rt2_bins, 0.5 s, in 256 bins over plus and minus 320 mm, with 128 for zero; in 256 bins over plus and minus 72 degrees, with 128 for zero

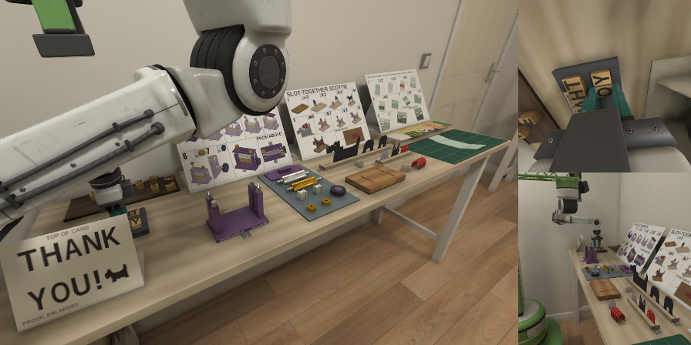R 603 229 34, 0 1 -100, -100 8 0, 29. Base. Camera 9 172 414, 76 -46 -46, -54 -84 -4

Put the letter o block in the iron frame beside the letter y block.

0 128 127 128 127 128 128 136 128 128 128
